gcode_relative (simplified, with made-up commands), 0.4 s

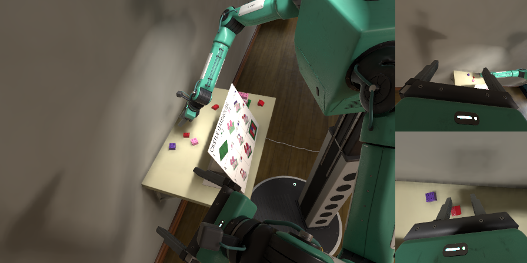R 588 -316 87, 57 -11 -81, -18 -98 1, 47. L 537 420 635, 65 -68 -34, -61 -73 30, 110. Base. Camera 491 637 1065, 1 -66 -75, -99 7 -8

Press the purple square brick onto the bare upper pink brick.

T1 G91 G1 X35.7 Y75.7 Z-14.3 A0.1 B-0.2 C2.9 S46.6
T2 G91 G1 X0.0 Y0.5 Z-0.1
